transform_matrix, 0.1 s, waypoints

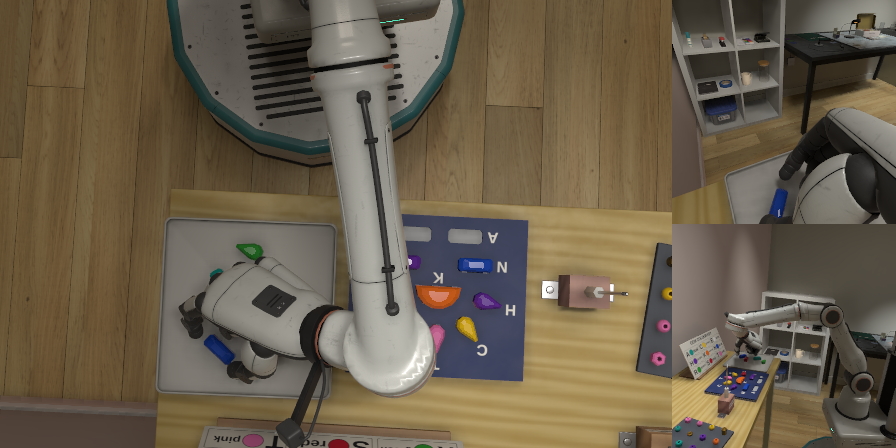R 643 -204 41, 32 -42 -85, -80 -60 0, 29, tips 21 32 177, 22 102 178, 9 62 105, -14 57 93, -30 55 84. Base. Camera 579 -42 1011, -7 1 -100, 15 99 0
matrix: 0.509 -0.801 0.316 0.643 -0.681 -0.599 -0.422 -0.204 0.527 -0.001 -0.850 0.041; gripper: 0.029; thumb: 0.021 0.032 0.177; index: 0.022 0.102 0.178; middle: 0.009 0.062 0.105; ring: -0.014 0.057 0.093; little: -0.030 0.055 0.084
base: 0.000 0.000 0.000

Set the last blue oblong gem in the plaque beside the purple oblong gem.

matrix: 0.504 -0.805 0.312 0.643 -0.684 -0.593 -0.424 -0.203 0.527 0.000 -0.850 0.028; gripper: 0.030; thumb: 0.021 0.031 0.177; index: 0.021 0.102 0.178; middle: 0.009 0.062 0.106; ring: -0.014 0.057 0.094; little: -0.029 0.055 0.084
base: -0.001 0.000 0.000
